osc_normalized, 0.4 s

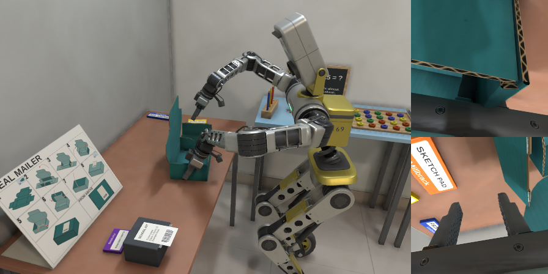R 530 -178 901, 46 -5 -89, 17 98 4, 50. L 533 165 784, 48 0 -88, 0 100 0, 9. Base. Camera 361 1294 1565, 7 -88 -47, -100 -8 0

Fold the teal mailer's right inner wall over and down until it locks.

[0.006, -0.022, -0.125, -0.068, -0.060, 0.215, 0.10, 0.000, 0.000, 0.000, 0.000, 0.000, 0.000, 0.88, 0.000, 0.000, 0.000]
